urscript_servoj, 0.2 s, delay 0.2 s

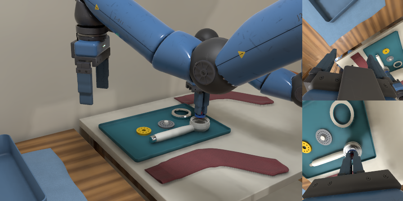R joints 27 0 110 0 -110 -151, 390 -371 74, 0 0 -100, -83 -56 0, 10. L joints -25 47 69 0 -115 25, 617 -35 242, 0 0 -100, 0 -100 0, 94. Torso joints 702. Base. Camera 330 703 547, 19 -90 -39, -98 -21 2
servoj([0.4656, -0.0037, 1.9255, 0.0010, -1.9220, -2.6320]) # right
rq_move(228) # right
servoj([-0.4364, 0.8129, 1.1980, -0.0002, -2.0110, 0.4360]) # left
rq_move(0) # left
set_torso([0.702])
set_base([0.000, 0.000, 0.0000])

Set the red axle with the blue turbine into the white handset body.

servoj([0.4658, -0.0230, 1.8464, 0.0011, -1.8244, -2.6324]) # right
rq_move(254) # right
set_base([0.000, 0.000, -0.0003])
